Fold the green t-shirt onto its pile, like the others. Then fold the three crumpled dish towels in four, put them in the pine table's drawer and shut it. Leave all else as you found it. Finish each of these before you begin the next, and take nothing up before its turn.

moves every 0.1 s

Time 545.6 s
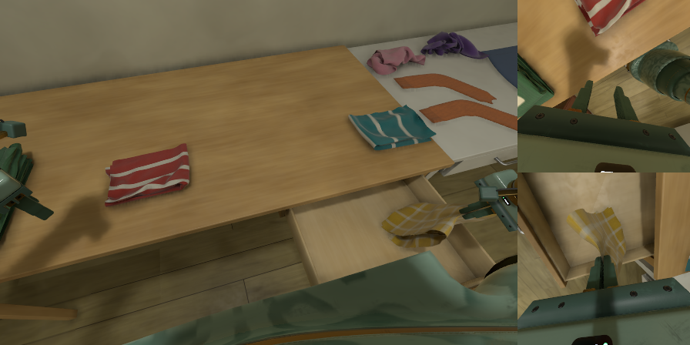C556 R624628303496599514477485596003e631513257 L392604297500600500586500449039e364544230 E485556

R500477501498504499500
R499474501498505500500
R498472501498506500500
R497470502497507500500
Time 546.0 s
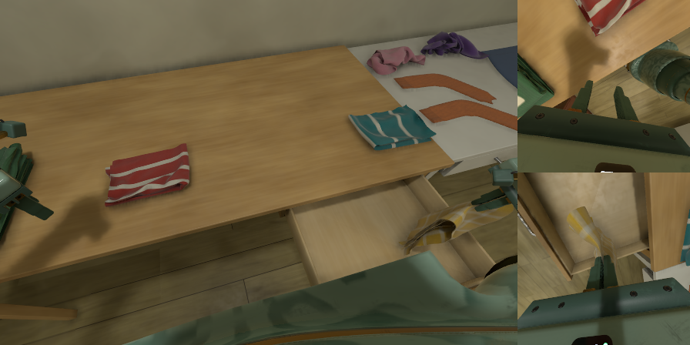C556 R624617304498599512484488598003e629505253 L392604297500600500586500449039e364544230 E485556

R495469502497509500500
R492469503498510500500
R490469503498512500500
R487470504497513500500
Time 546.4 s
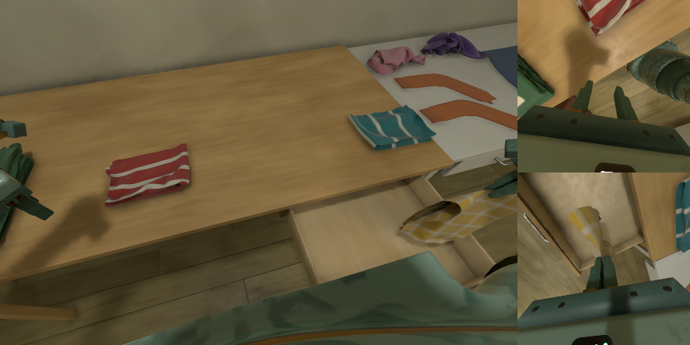C556 R621604305500600508499492600003e625496251 L392604297500600500586500449039e364544230 E485556

R484472504497514501500
R480474505498516501500
R477476505498517501500
R475479505498518501500
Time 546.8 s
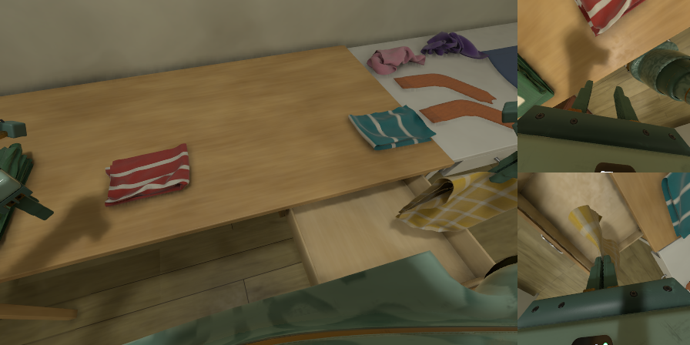C556 R613593307501600505522495598003e619488253 L392604297500600500586500449039e364544230 E485556

R474482505498519501500e490489506
R472485506499519501500e496497503
R471487506499519502500e500501503
R471490505499519502500e502503506
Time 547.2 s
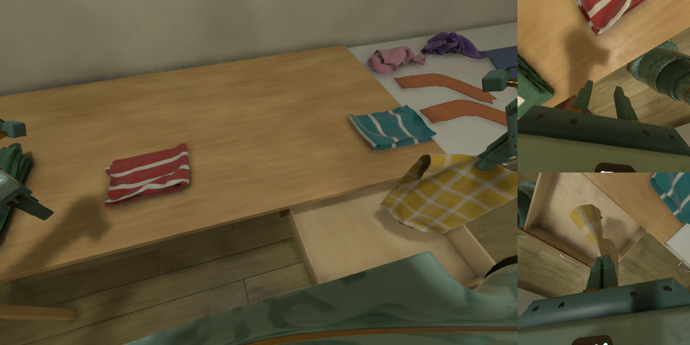C556 R601586310501600502548498588003e616485255 L392604297500600500586500449039e364544230 E485556

R470492505499519501500e503504509
R469494506500519501500e500503513
R468495506500519501500e498502516
R468497506500519501500e496501518
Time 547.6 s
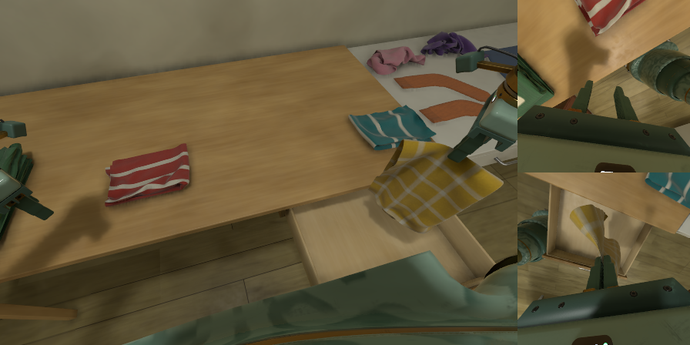C556 R588583312501600501570499571003e615486260 L392604297500600500586500449039e364544230 E485556

R468498506500519502500e495501520
R467499505500519502500e492500522
R467500505500518501500e491500524
R469502505500517501500e490501523
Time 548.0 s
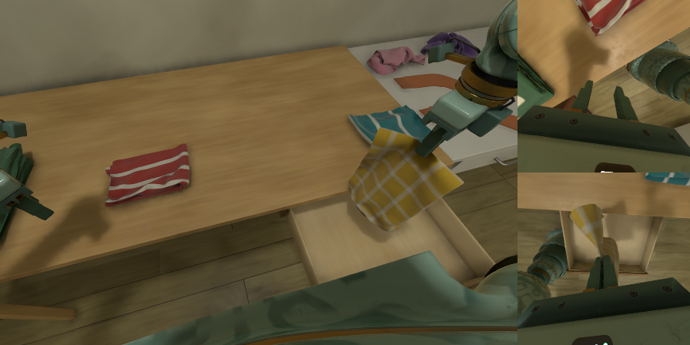C556 R574583315501600500587499549003e612485270 L392604297500600500586500449039e364544230 E485556

R472502506500516501500e491502522
R476502505500514501500e493504519
R480502503500512501500e495505516
R486502502501508501500e498505511
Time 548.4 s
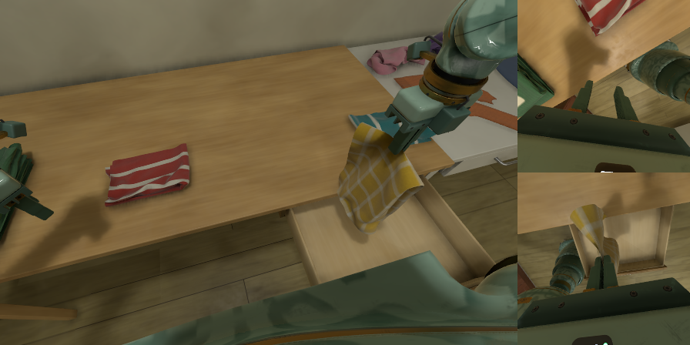C556 R564584316501600499595499530003e608486279 L392604297500600500586500449039e364544230 E485556

R491501501501505501500e500504506
R496500500
hold
hold
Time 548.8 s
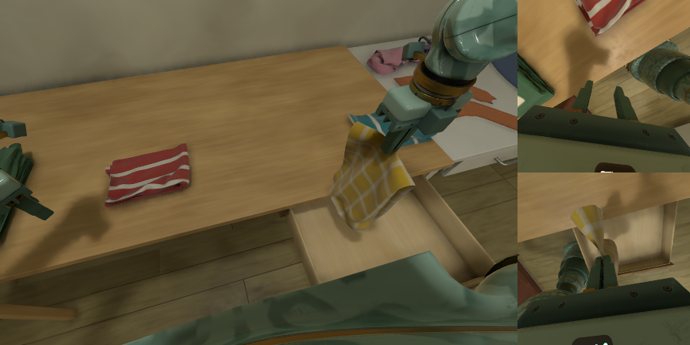C556 R562584317500600500597500526003e608487280 L392604297500600500586500449039e364544230 E485556

B498500500
B490498500
B476495500
B461493501
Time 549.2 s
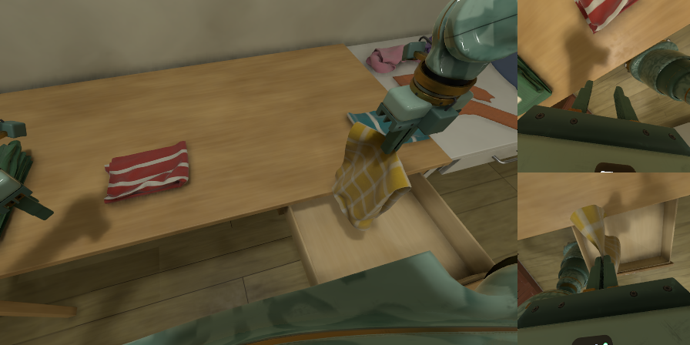C557 R562584317500600500597500526003e609487279 L393604296500600500586500449039e365544228 E485556

B451491501
B445489501
B445489501
R500500501 B449491501
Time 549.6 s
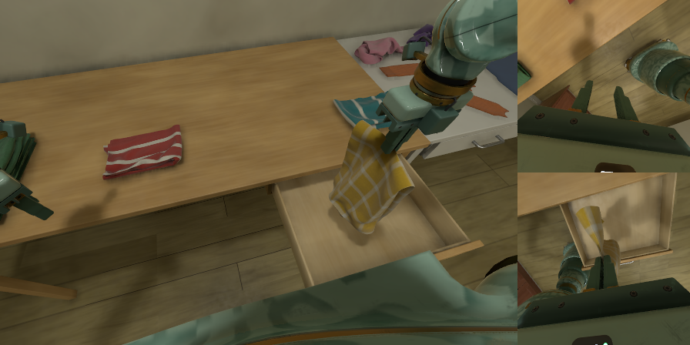C556 R562584317500600500597500526003e609487278 L392604297500600500586500449039e365544227 E485556

B458492501
B471494501
B486497500
hold
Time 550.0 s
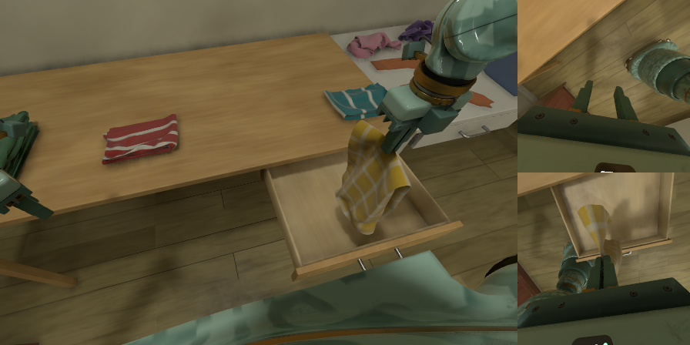C556 R561584317500600501597500526003e607487281 L392604297500600501586501449039e364544231 E485556

hold
hold
hold
hold
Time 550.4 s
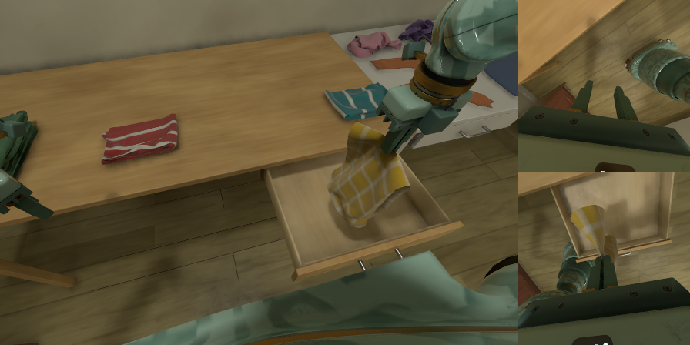C556 R562584317500600500597500526003e608487281 L392604297500600500586500449039e364544230 E485556

hold
hold
hold
hold
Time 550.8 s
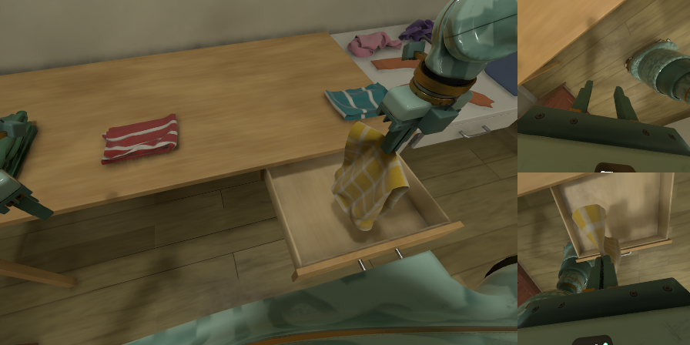C556 R562584317500600500597500526003e608487280 L392604297500600500586500449039e364544230 E485556

hold
hold
hold
hold
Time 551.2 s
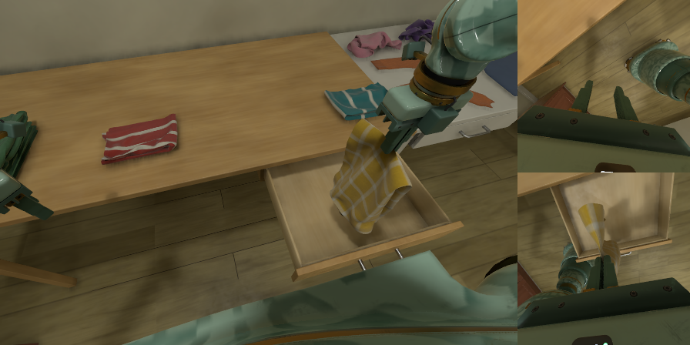C556 R562584317500600500597500526003e608487280 L392604297500600500586500449039e364544230 E485556

hold
hold
hold
hold
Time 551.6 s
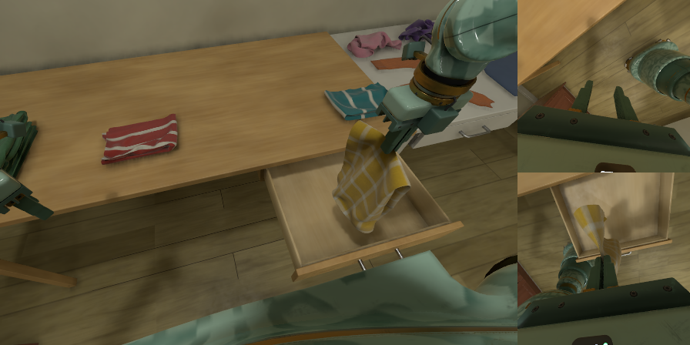C556 R562584317500600500597500526003e608487280 L392604297500600500586500449039e364544230 E485556

hold
hold
hold
hold
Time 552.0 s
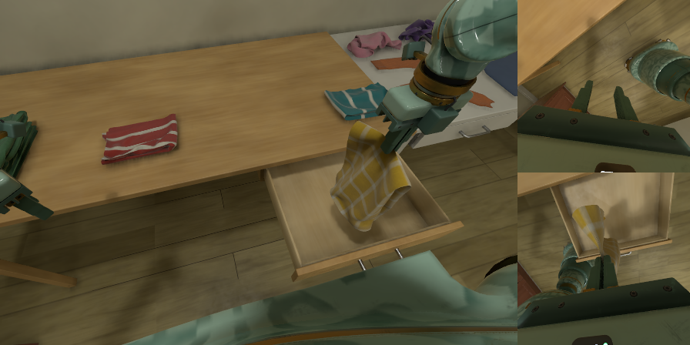C556 R562584317500600500597500526003e608487280 L392604297500600500586500449039e364544230 E485556

hold
hold
hold
hold
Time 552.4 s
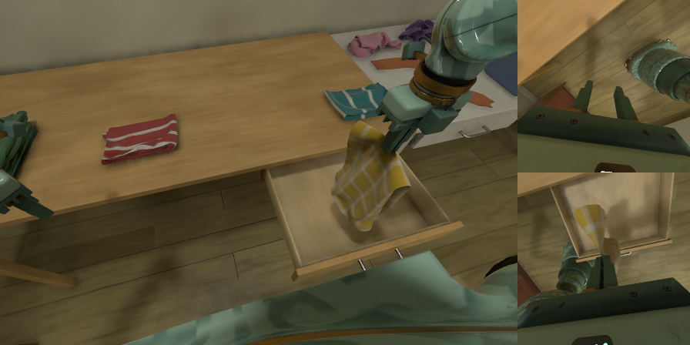C556 R562584317500600500597500526003e608487280 L392604297500600500586500449039e364544230 E485556

hold
hold
hold
hold
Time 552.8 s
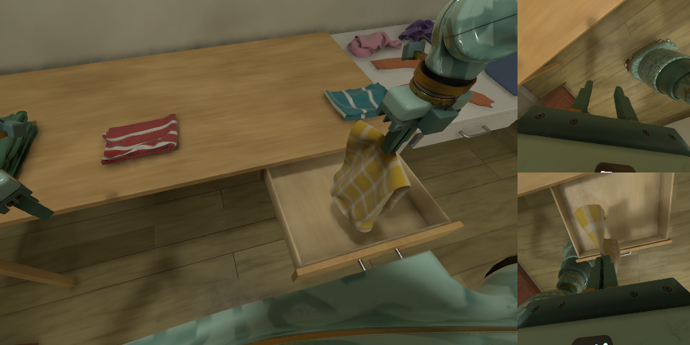C556 R562584317500600500597500526003e608487280 L392604297500600500586500449039e364544230 E485556

hold
hold
hold
hold
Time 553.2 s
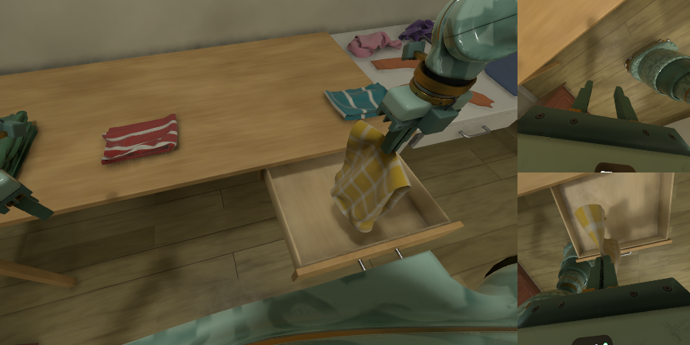C556 R562584317500600500597500526003e608487280 L392604297500600500586500449039e364544230 E485556

hold
hold
hold
hold
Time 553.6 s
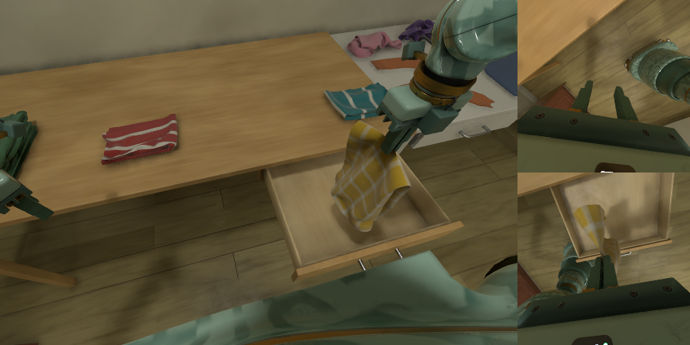C556 R562584317500600500597500526003e608487280 L392604297500600500586500449039e364544230 E485556

hold
R505500501
R510501502
R518502504
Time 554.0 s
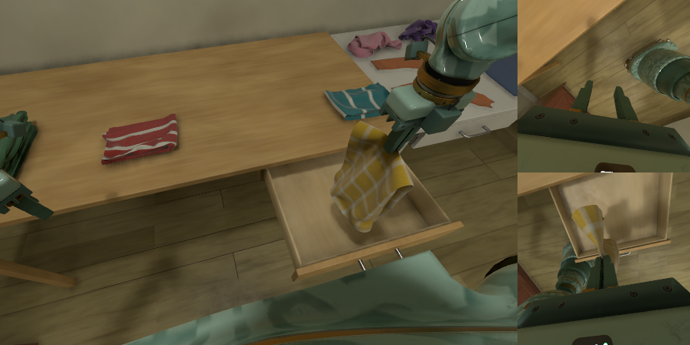C556 R564584317500600500597500526003e609488279 L392604297500600500586500449039e364544230 E485556

R526504506
R533506508
R537507509
R539509509500501499500
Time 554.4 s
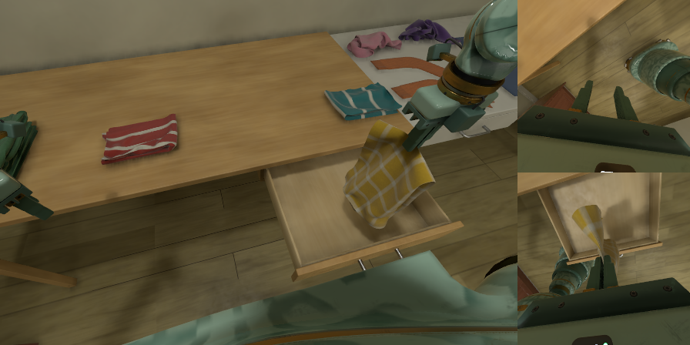C556 R576587321499600500597501526003e617494274 L392604297500600500586500449039e364544230 E485556

R540511510
R541514509
R540516509
R537517508
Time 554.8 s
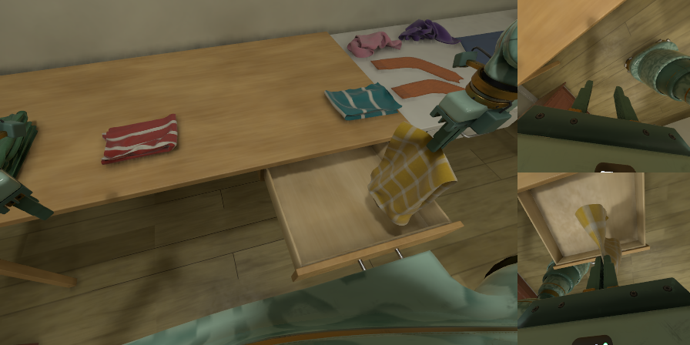C556 R593593325499600500597501525003e623501270 L392604297500600500586500449039e364544230 E485556

R533518507
R528519506
R524520505
R521519504
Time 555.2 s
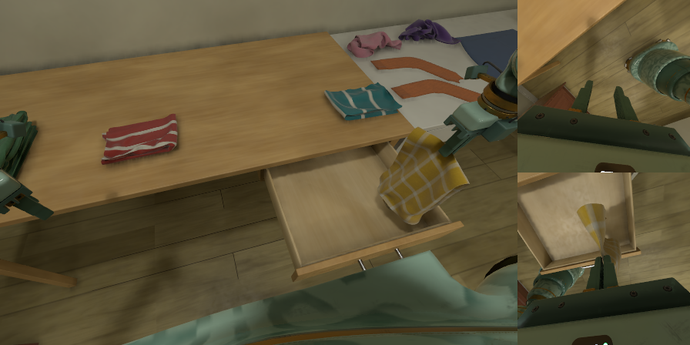C556 R605601328499600500597501525003e627508270 L392604297500600500586500449039e364544230 E485556

R517518502
R512516501
R509514501500500499500
R506510501
